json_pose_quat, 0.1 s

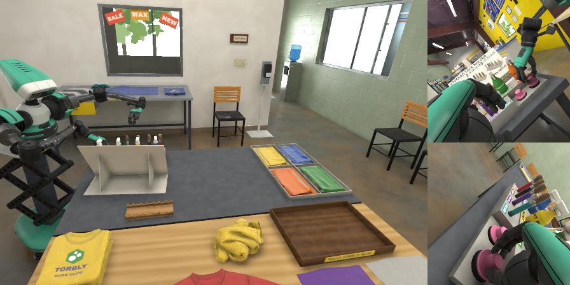R 490 5 55, 21 -18 -96, 90 41 12, 21, tips 16 30 124, 23 65 125, 6 66 125, -10 43 56, -22 42 51. L 564 301 159, 1 -50 -86, -3 86 -50, 36, tips 14 -22 124, 23 -72 125, 7 -73 125, -10 -40 67, -21 -39 60. Base. Camera 1382 -1326 806, -12 90 -41, 99 14 4
{"right": {"position": [0.490, 0.005, 0.055], "rotation": [0.138, 0.541, 0.829, -0.020], "gripper": 0.021, "thumb": [0.016, 0.030, 0.124], "index": [0.023, 0.065, 0.125], "middle": [0.006, 0.066, 0.125], "ring": [-0.010, 0.043, 0.056], "little": [-0.022, 0.042, 0.051]}, "left": {"position": [0.564, 0.301, 0.159], "rotation": [0.000, -0.018, 0.965, -0.261], "gripper": 0.036, "thumb": [0.014, -0.022, 0.124], "index": [0.023, -0.072, 0.125], "middle": [0.007, -0.073, 0.125], "ring": [-0.010, -0.040, 0.067], "little": [-0.021, -0.039, 0.060]}, "base": [0.000, 0.000, 0.000]}

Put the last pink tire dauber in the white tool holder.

{"right": {"position": [0.490, 0.005, 0.052], "gripper": 0.006, "thumb": [0.015, 0.045, 0.120], "index": [0.022, 0.058, 0.123], "middle": [0.006, 0.058, 0.122], "ring": [-0.011, 0.042, 0.056]}, "left": {"thumb": [0.015, -0.022, 0.124], "index": [0.023, -0.071, 0.125], "middle": [0.006, -0.072, 0.125]}}
